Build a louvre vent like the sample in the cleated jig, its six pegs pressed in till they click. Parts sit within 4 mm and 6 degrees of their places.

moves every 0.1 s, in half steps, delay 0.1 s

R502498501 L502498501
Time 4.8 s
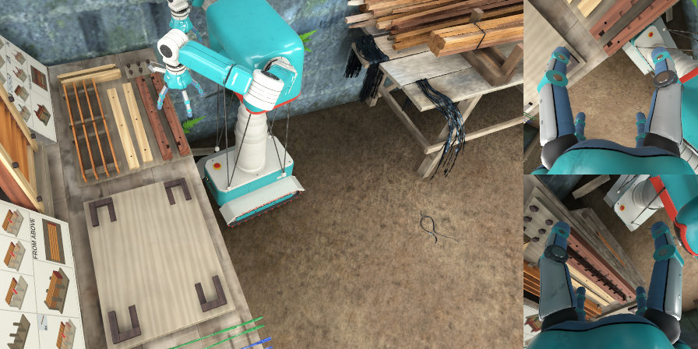C554 R440756586500600501548500412126t500427623i572500623m500572623r428500623e395713641 L448743497500600500452500588126t500573623i573500623m500427623r427500623e513701469

R502492501e497504496 L502490501e495508493
R502476501e496502491 L504476502e484516483
R502460501e495492488 L502460501e479514480
R502450501e497480489 L502450501e477506484
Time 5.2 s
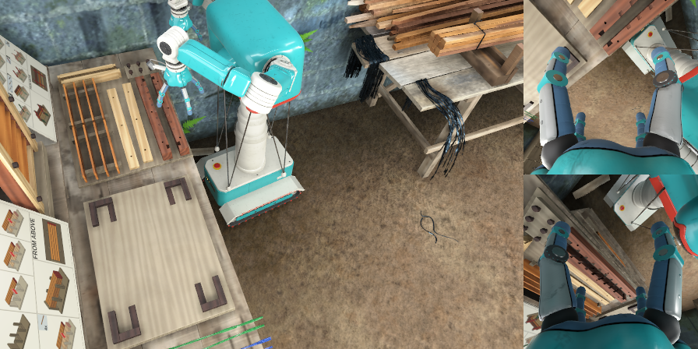C554 R440752586500600500548500412126t500427623i572500623m500572623r428500623e395713640 L448740497500600500452500588126t500573623i573500623m500427623r427500623e512703467

R502448501e498476490 L502448501e477500488
R502454501e499476493 L502454501e480498492
R502468501e498482495 L501468498e481502493
Re497498494 Le483514493
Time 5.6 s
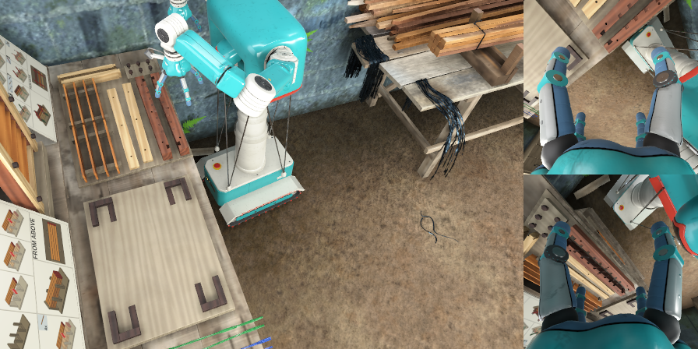C554 R440742586500600500548500412126t500427623i572500623m500572623r428500623e395708638 L448730497500600500452500588126t500573623i573500623m500427623r427500623e507703465

hold
hold
hold
R502494501
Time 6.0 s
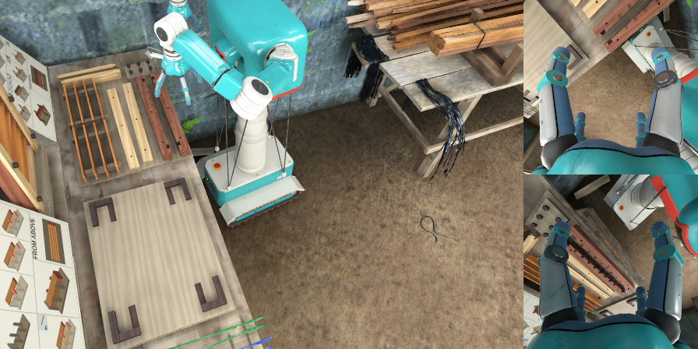C554 R440742586500600501548500412126t500427623i572500623m500572623r428500623e394708638 L448729497500600500452500588126t500573623i573500623m500427623r427500623e505705464

R498496499t500504500i496500500m500496500r504500500
R485504490500504500500t500512500i488500500m500488500r512500500e500494509
R468514479500510500500e500492513
R449524464500516500500t500510499i490500499m500490499r510500499e496506507
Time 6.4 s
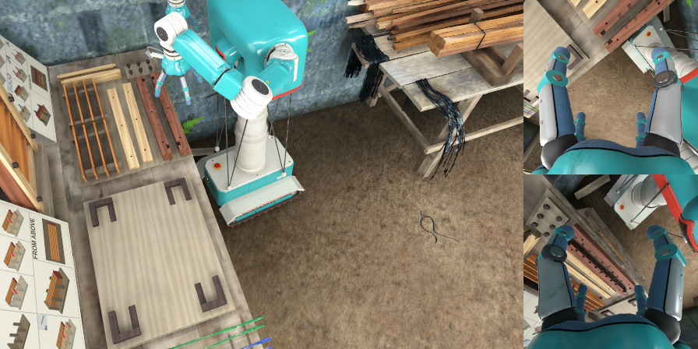C554 R437743584500600501546501411115t500435624i564500624m500564624r436500624e394707638 L448729497500600500452500588126t500573623i573500623m500427623r427500623e505705464

R437536452500522500500t500506499i490500499m500490499r510500499
R451554443500530500500t500505500i489500500m500489500r511500500
R474566437499538502500t500505500i488500500m500488500r512500500
R500576435499544502500t500506500i487500500m500487500r513500500
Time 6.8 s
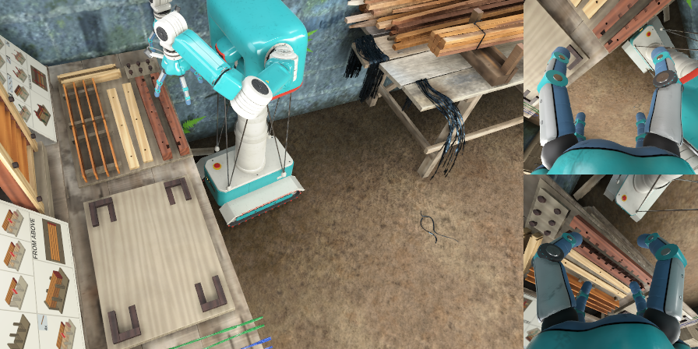C554 R426753573501600501529501404095t500444623i552500623m500552623r448500623e393711637 L448729497500600500452500588126t500573623i573500623m500427623r427500623e505705464

R514580438497548501500t500508500i495500500m500495500r505500500 L502496501
R515582440497548501500t500508500i495500500m500495500r505500500
R509580439499548502500t500509500i497500500m500497500r503500500
R495580436500546500500t500499500i495500500m500495500r505500500
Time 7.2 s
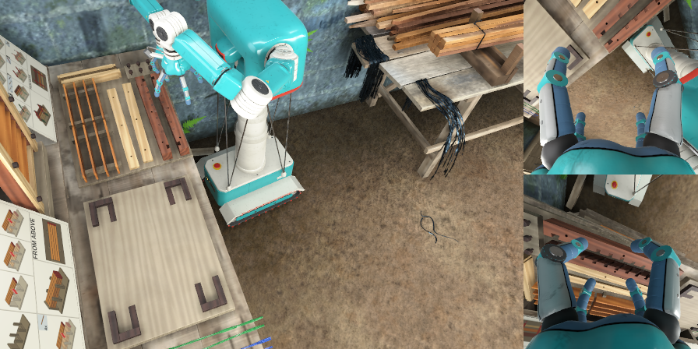C554 R428770560500600500494500400077t500453623i543500623m500543623r457500623e395719625 L448729497500600500452500588126t500573623i573500623m500427623r427500623e505705464

R483576437498542499500t500511499i479500496m500479496r521500496
R480568447497536501500t500503500i497500500m500497500r503500500
R485556460499526502500t500516497i485500496m500485496r515500496
R493540478499514502500t500499500i510500501m500510501r490500501
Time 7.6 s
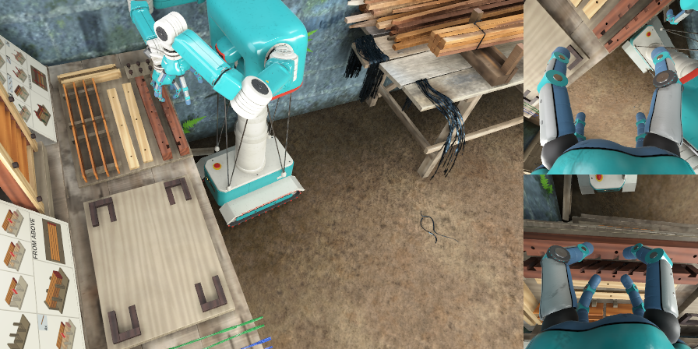C554 R425787547500600500465500406058t500460623i532500622m500532622r468500622e398728615 L448729497500600500452500588126t500573623i573500623m500427623r427500623e505705464

R499528493i509500501m500509501r491500501
R502512501
hold
hold
